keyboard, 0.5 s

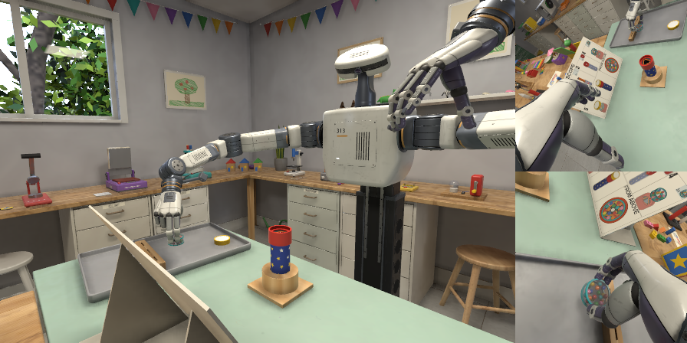R -260 305 792, 0 100 0, 15 0 -99, 39, tips 15 19 124, 24 73 125, 6 73 125, -10 40 58, -21 40 53. L 288 -14 449, 0 100 0, 100 0 -9, 96, tips 15 12 123, 21 -106 124, 4 -106 125, -13 -107 122, -28 -104 102. Base. Camera 389, 0 14 99, 100 2 0

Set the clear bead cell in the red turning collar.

R> d75 r62 s39 x15 ring -1 2 -2 little 0 1 -1
